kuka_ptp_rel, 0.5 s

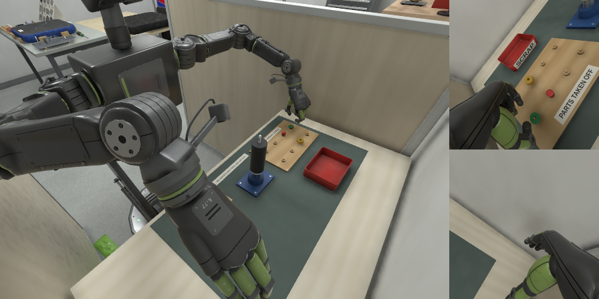R joints 108 36 -91 66 -99 73 -149, 653 -243 310, 0 0 -100, 100 0 0, 96, tips 15 -12 123, 21 106 124, 4 106 125, -13 107 122, -28 104 102. L joints 78 87 -91 94 100 -47 -22, 434 471 63, -8 3 -100, -91 40 9, 19, tips 17 -23 107, 17 -71 108, 6 -44 74, -10 -41 65, -22 -39 59. Torso joints 327. Base. Camera 739 -344 645, -49 55 -68, 77 64 -3

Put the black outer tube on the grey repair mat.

L: GRIP(96.0)
L: SET_thumb({thumb_x -0.4, thumb_y 35.2, thumb_z 16.3})
L: SET_index({index_x 5.8, index_y -33.9, index_z 15.5})
L: SET_middle({middle_x -0.3, middle_y -57.9, middle_z 52.2})
